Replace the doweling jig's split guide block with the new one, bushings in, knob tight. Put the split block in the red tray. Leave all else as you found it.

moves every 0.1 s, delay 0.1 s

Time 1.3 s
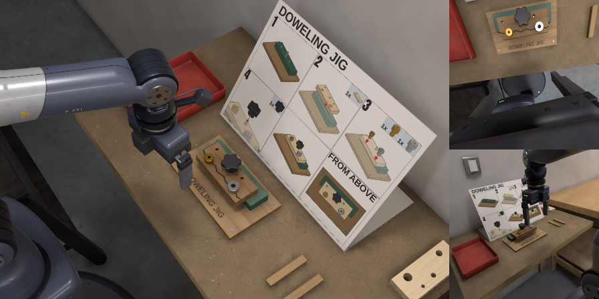C555 R474724399500600499568499427110e401639368

hold
B500496500
B501487500
B503474500
B505461500
B505452500
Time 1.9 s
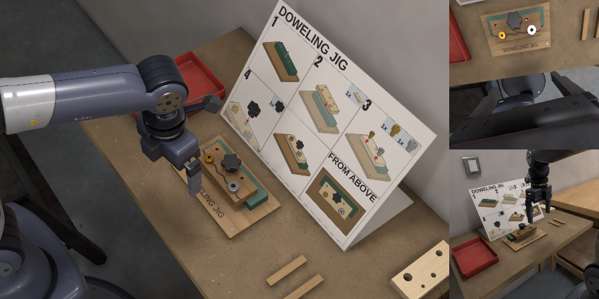C555 R482724392500600499568499427110e409639361

R501500499 B506445500
B507440500
B507439500
B506441500
B505445500
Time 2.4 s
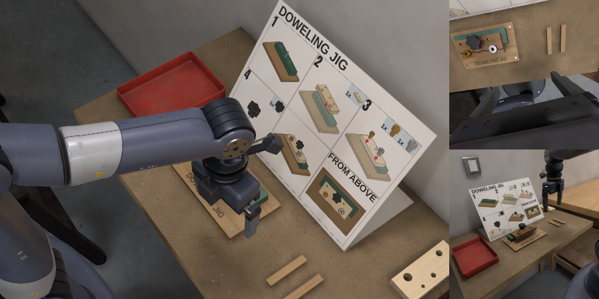C555 R507724371500600499568499427110e433639341

B505452500
B504462500
B503475500
B502487500
hold
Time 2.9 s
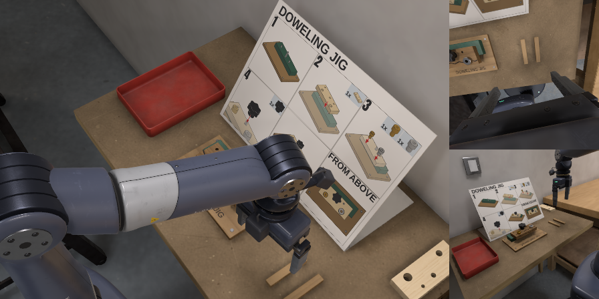C555 R521724359500600499568500427110e447639329

hold
hold
hold
R498500507500513500460
R495500516500527500460
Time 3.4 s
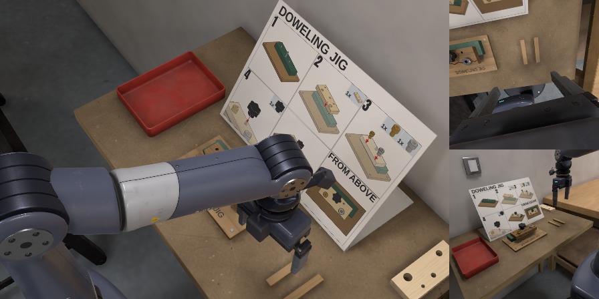C555 R520724360500600499562499422108e447639329

R493500524500534500460
R492500529501536501461
R491499534501539501500
R490499537500541500500
R489500539500543500500
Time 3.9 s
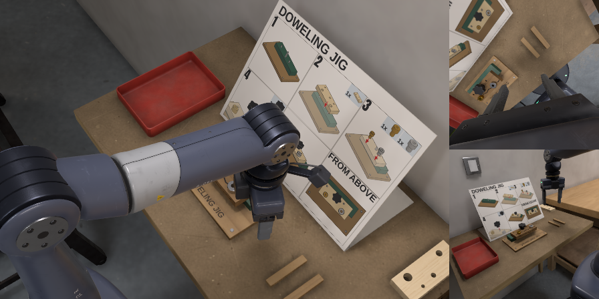C555 R515724377500600499497499400062e450639332

R489501539501545500500
R490501539501545500500
R489502539501545501500
R489505538501545501500
R490508537501545500500
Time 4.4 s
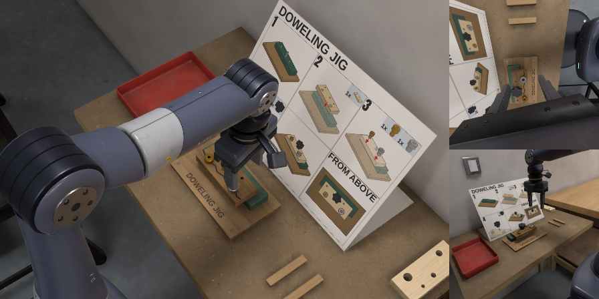C555 R509726399500600500423499437059e455641340

R491512534500544500500
R492515530500543500500
R494517522501540500500
R495517516501538500500
R497514510501535500500
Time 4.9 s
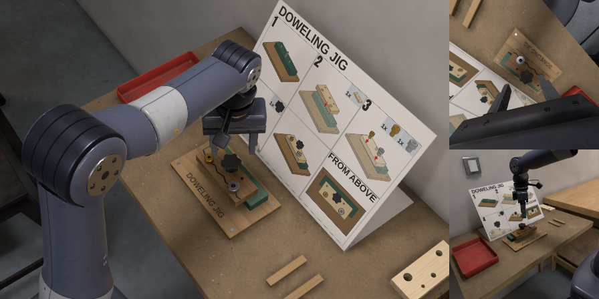C555 R505734413500600500400500510059e459644350

R498511506500530500500
R499506502500518500500
hold
hold
hold
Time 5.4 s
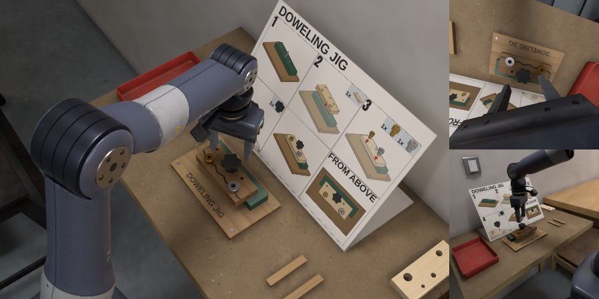C555 R505737415500600500407500538059e460644352

hold
hold
R500499499
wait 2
R500499499
hold
R500501499500500500496
R500513499
R501524498
R501524498
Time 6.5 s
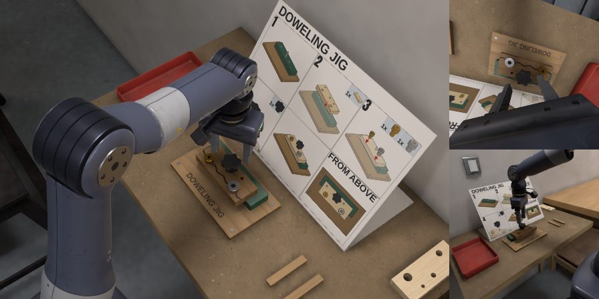C555 R505742415500600500407500538055e462645354

R500519499
R499511499
hold
hold
hold
R500499499500500501460
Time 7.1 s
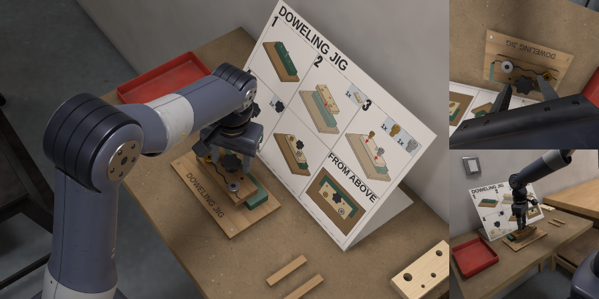C555 R505748415500600500407500538055e463646356

R500499499500500501460
R500500499500500500460
R500500499500500499460
R501500499500500500490
R501500499500500500490
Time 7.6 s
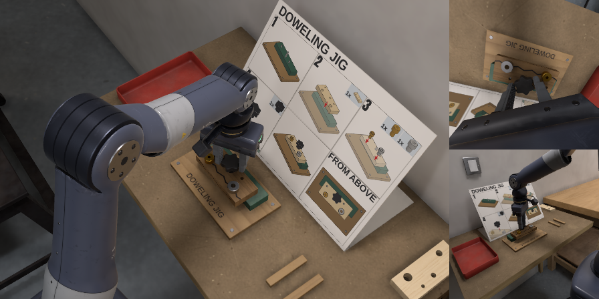C555 R505748415500600500407500538039e463646356

R501500499500487499490
R501500499501463499500
R500499499501446499500
R500499499501442499500
R500499499501440499500
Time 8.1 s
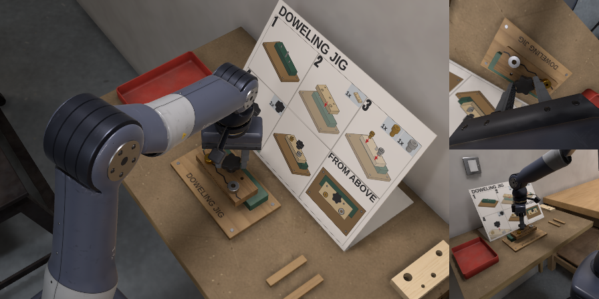C555 R505748415499600500402499480039e463646356

R500499499501441499500
R500499499501442499500
R499499499501441499500
R499499499501442499500
R499499498502441499500
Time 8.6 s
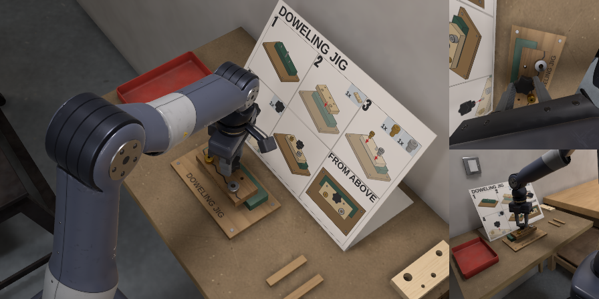C555 R505748415499600499475499403039e463646356

R499500498502441499500
R499499498501440500500
R499499498501441500500
R499499498501442500500
R499499497501441500500
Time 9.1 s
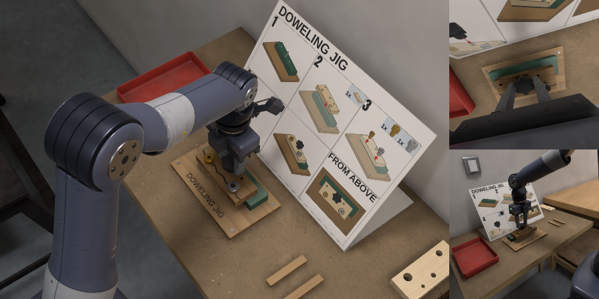C555 R505748415500600500577499436039e463646356

R499499497501442500500
R500499497500442500500
R500499497500440500500
R500499497500440500500
R501499497500442499500
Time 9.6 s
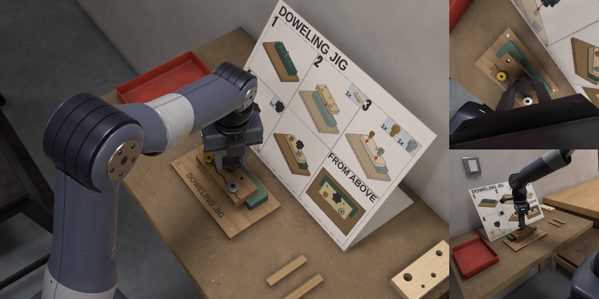C555 R505747415500600500591500542039e463646356

R501499497500442499500
R501499497500441499500
R501499497500441499500
R501499498501441499500
R501499498501441499500
